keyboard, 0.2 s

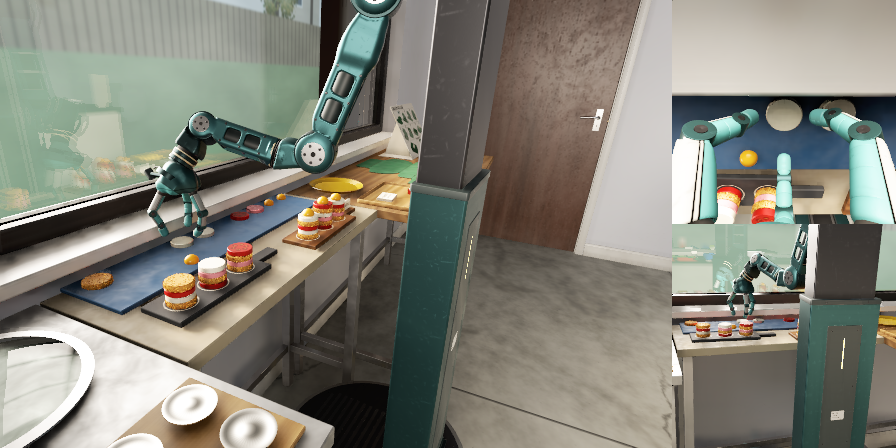R -353 369 932, 1 100 0, 82 0 58, 68, tips 0 -42 152, 37 21 153, -37 21 152. Base. Camera 426, 2 35 94, 100 -4 0

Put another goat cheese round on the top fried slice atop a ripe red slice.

> a1 f3 w2 x1
